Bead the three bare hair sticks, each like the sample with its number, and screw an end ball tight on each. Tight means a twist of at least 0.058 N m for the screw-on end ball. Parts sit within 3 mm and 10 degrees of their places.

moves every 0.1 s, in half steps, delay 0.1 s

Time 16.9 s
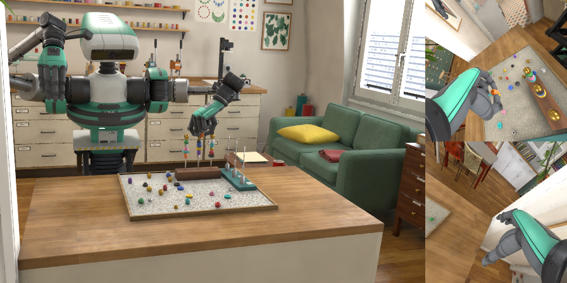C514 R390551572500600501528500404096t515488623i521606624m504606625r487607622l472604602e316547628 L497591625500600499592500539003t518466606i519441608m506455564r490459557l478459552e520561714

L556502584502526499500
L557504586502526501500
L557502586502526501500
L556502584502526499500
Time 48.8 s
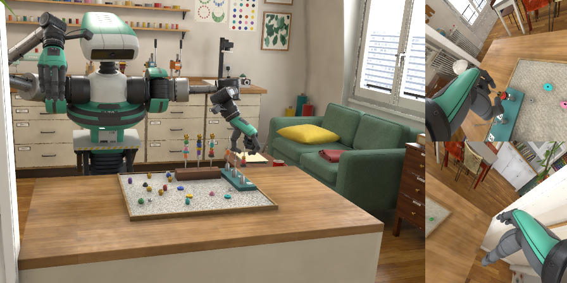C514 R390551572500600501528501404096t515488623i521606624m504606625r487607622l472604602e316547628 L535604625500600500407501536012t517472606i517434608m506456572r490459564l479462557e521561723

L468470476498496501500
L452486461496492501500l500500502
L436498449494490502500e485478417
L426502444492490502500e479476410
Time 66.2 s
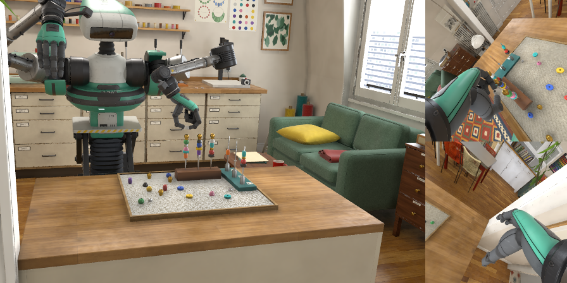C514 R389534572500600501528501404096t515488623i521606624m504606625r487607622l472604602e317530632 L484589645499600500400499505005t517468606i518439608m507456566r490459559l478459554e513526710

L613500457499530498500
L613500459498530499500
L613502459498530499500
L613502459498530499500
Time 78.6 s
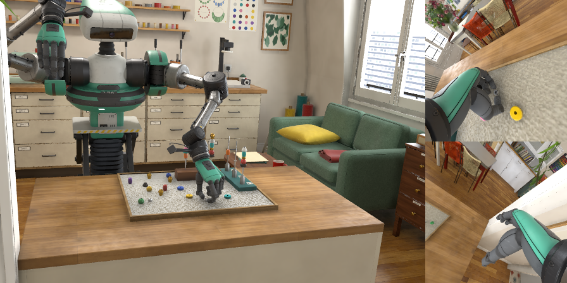C514 R390534572500600501528501404096t515488623i521606624m504606625r487607622l472604602e317530632 L502637588500600500438500578007t517469607i518437608m506457574r490460566l478461560e506554687

Li501505500
L498508507500498500500t500499500
Lt500499500i500502501
Lt500501499i500501499m500500499l500500499
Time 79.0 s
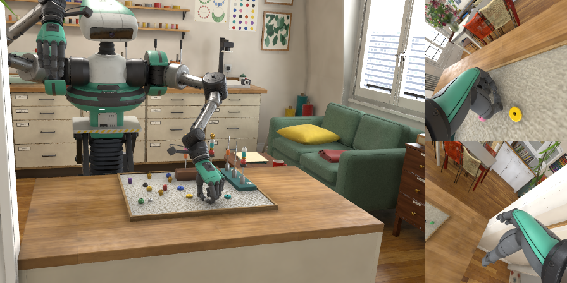C514 R389534572500600501528501404096t515488623i521606624m504606625r487607622l472604602e317530632 L502637587500600499437501578002t517466607i519441608m506457574r490460566l478461560e506555687

Lt500499498i500502498m500500497r500500497l501500497
hold
L498504507t501497499i501503500m500500497r500500497
L498494507m500500497r500500497l501499497
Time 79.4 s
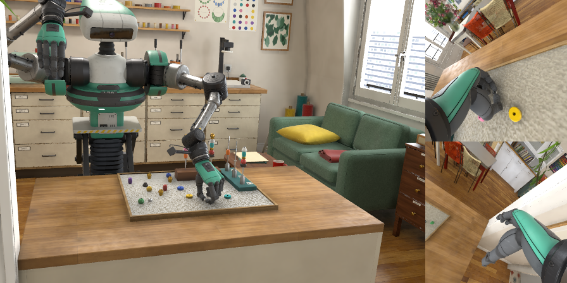C514 R390534572500600501528501404096t515488623i521606624m504606625r487607622l472604602e317530632 L502638587500600499437501578002t517466605i519442606m507457572r490460563l479461557e506555687

L500478506i500503500m500500497
L503454510t500497499i500504499m500500497r500500497e496482495
L505432519m500500497r500499497l500500498e506470507
L514414536500498500500m500500497e517466524
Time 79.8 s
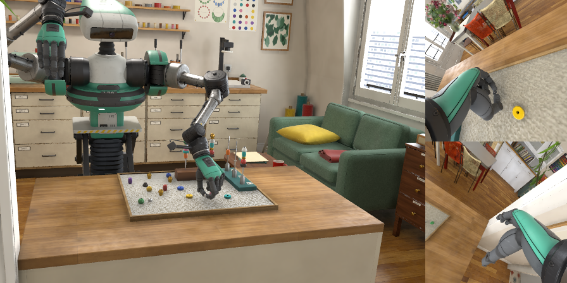C514 R390534572500600501528501404096t515488623i521606624m504606625r487607622l472604602e317530632 L502631588500600500437501578002t518466606i518442608m507457568r490460560l479460554e507553688

L526406555l500499498e527468544
L535398575500496500500t501496499m500499498r500499499e532466564
L541398588500494500500e531468574
L545404595502492501500
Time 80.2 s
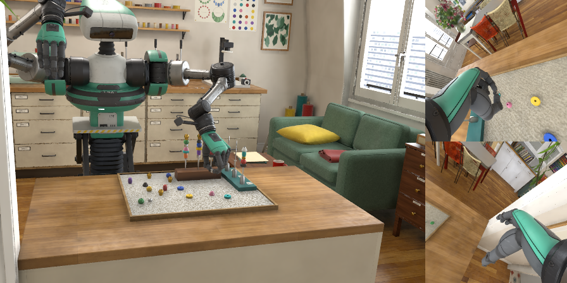C514 R390534572500600501528501404096t515488623i521606624m504606625r487607622l472604602e317530632 L508612600501600499436502576002t518466606i518442608m507456565r490459558l479459552e514545701

L545414597502494501500i501504498r499499499
L545436597502494499500
L545456597502494499500
L545478597502494501500
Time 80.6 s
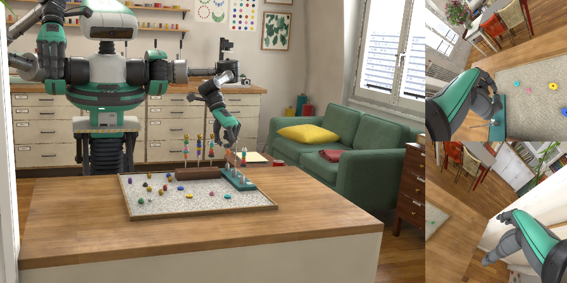C514 R390534572500600501528501404096t515488623i521606624m504606625r487607622l472604602e317530632 L517596619501600499432502573002t518466606i519442608m507456565r490458557l479459552e519542722

L545492597502494501500
L543500588502494499500
L535502575502494499500
L523506554
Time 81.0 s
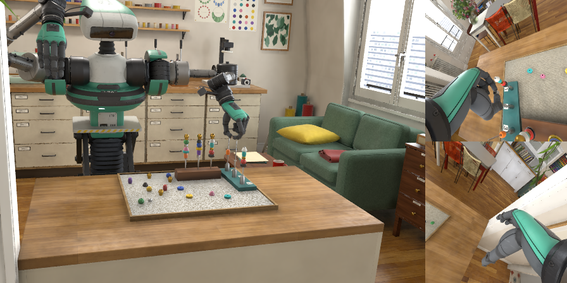C514 R390534572500600501528501404096t515488623i521606624m504606625r487607622l472604602e317530632 L526594636501600499429501570002t518466606i519442608m507456565r490458557l479459552e519547741

L513508534
L507508517
hold
hold
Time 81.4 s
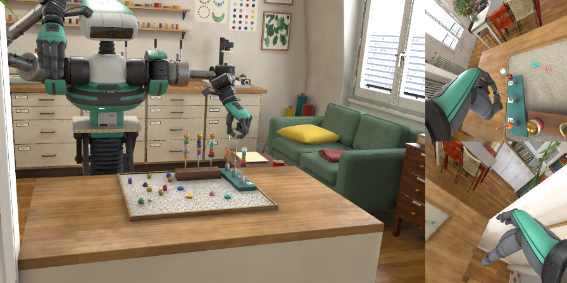C514 R390534572500600501528501404096t515488623i521606624m504606625r487607622l472604602e317530632 L528596642501600500428501570002t518466606i519442608m507456565r490458557l479459552e518550749

L499502502500498500500
hold
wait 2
L501504502
L502506501
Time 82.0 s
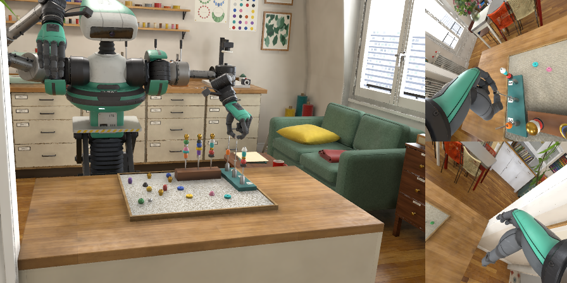C514 R390534572500600501528501404096t515488623i521606624m504606625r487607622l472604602e317530632 L528596642501600500428501569002t518466606i519442608m507456565r490458557l479459552e518550749

L502514501
L501520504
L499526504
L499530504498502501500
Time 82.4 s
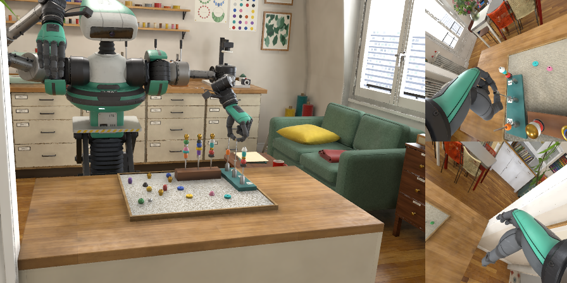C514 R390534572500600501528501404096t515488623i521606624m504606625r487607622l472604602e317530632 L529599642501600500428501569002t518466606i519442608m507456565r490458557l479459552e518550748

L499538504
L499546504
L499550502
L499550502
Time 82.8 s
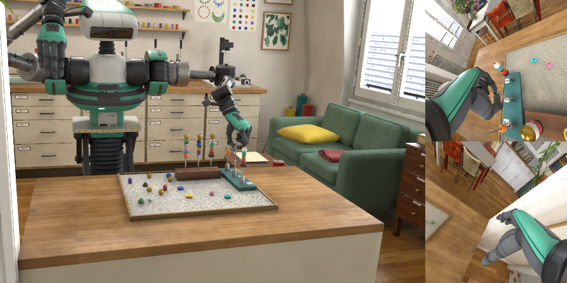C514 R390534572500600501528501404096t515488623i521606624m504606625r487607622l472604602e317530632 L529607642501600499428501570002t518466606i519442608m507456565r490458557l479459552e518550749

L499540502
L499526504t500498499i500503498
L499514504t500499500i500501500
L499510504t500501500i500499500
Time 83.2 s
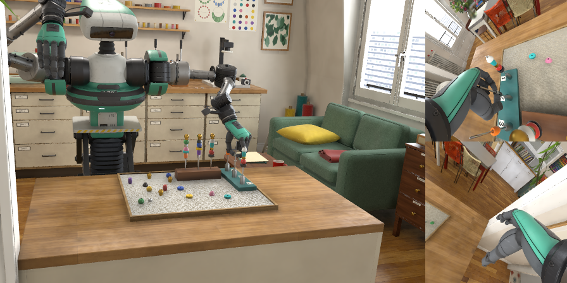C514 R390534572500600501528501404096t515488623i521606624m504606625r487607622l472604602e317530632 L529614642501600499428501570002t518466606i518442608m507456565r490458557l479459552e518551747

Lt500501500
Lt500502500i500498500
Lt500503500i500497500
Lt500503500
